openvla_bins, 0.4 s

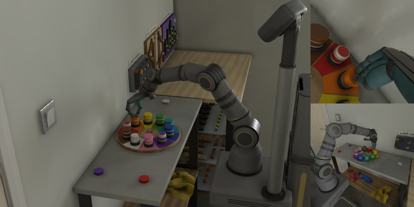R -94 51 1915, 3 90 44, -99 -3 14, 4, tips 13 32 102, 17 48 103, 4 51 104. Base. Camera 952, -4 -90 -44

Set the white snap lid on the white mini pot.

154 98 163 127 141 135 170 128 114 128 128 142 128 128 141 129 128 128 128
